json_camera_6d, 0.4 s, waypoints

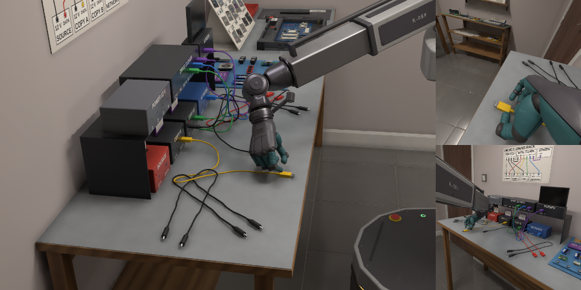R 171 63 1521, 47 83 31, -31 49 -81, 12, tips 17 26 104, 18 69 105, 6 36 87, -9 32 79, -18 33 70. Base. Camera 777, -4 -89 -46
{"arm": {"position": [0.171, 0.063, 1.521], "rotation": [0.825, -0.284, -0.489, -0.315, 0.488, -0.814], "gripper": 0.012, "thumb": [0.017, 0.026, 0.104], "index": [0.018, 0.069, 0.105], "middle": [0.006, 0.036, 0.087], "ring": [-0.009, 0.032, 0.079], "little": [-0.018, 0.033, 0.070]}, "base": [0.000, 0.000, 0.000]}

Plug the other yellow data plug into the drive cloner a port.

{"arm": {"position": [0.174, 0.087, 1.527], "rotation": [0.801, -0.329, -0.500, -0.312, 0.484, -0.818], "gripper": 0.012, "thumb": [0.017, 0.025, 0.104], "index": [0.018, 0.069, 0.105], "middle": [0.006, 0.036, 0.087], "ring": [-0.009, 0.031, 0.079], "little": [-0.018, 0.033, 0.071]}, "base": [0.000, 0.000, 0.000]}
